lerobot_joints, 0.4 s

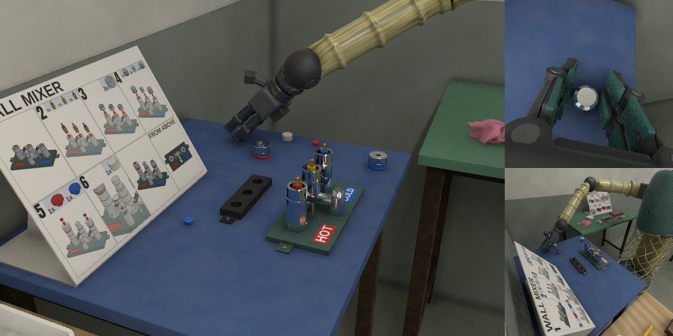R joints 98 21 53 69 63 32 70, 1073 -107 885, 69 7 -72, 10 -99 0, 38. Torso joints 675. Camera 335 876 1390, 52 -73 -45, -82 -58 -1
{"j1.pos": 97.6, "j2.pos": 20.7, "j3.pos": 53.3, "j4.pos": 69.0, "j5.pos": 62.9, "j6.pos": 32.3, "j7.pos": 69.6, "grip.pos": 34, "t1.pos": 675.0}

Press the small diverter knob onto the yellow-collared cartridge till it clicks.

{"j1.pos": 97.6, "j2.pos": 20.7, "j3.pos": 53.3, "j4.pos": 69.0, "j5.pos": 62.9, "j6.pos": 32.3, "j7.pos": 69.5, "grip.pos": 0, "t1.pos": 675.0}
